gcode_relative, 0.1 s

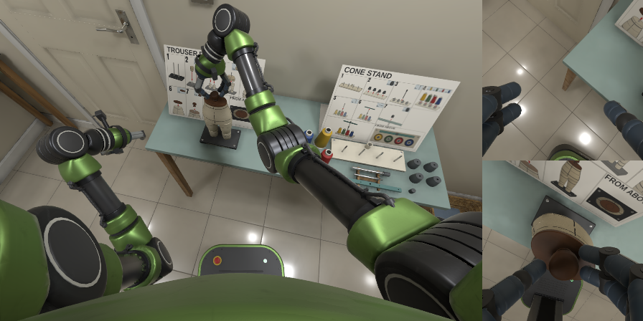R 644 99 1037, 5 2 -100, 39 -92 0, 32, tips 0 -25 145, 12 24 147, -12 24 146. L 471 379 990, 45 21 -87, 42 -91 -1, 82, tips 0 50 145, 12 -49 146, -12 -49 147. Base. Camera 98 2 1595, 46 0 -89, 1 -100 0

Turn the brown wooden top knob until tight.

T1 G91 G1 X0.1 Y0.3 Z0.5 A0.5 B-0.2 C-1.5 S24.6
T1 M100 (thumb) 0.0 2.7 0.0
T1 M100 (index) 0.0 -2.7 0.0
T1 M100 (middle) 0.0 -2.6 0.0
T2 G91 G1 X0.0 Y0.0 Z0.0 A0.0 B0.0 C0.0 S81.7
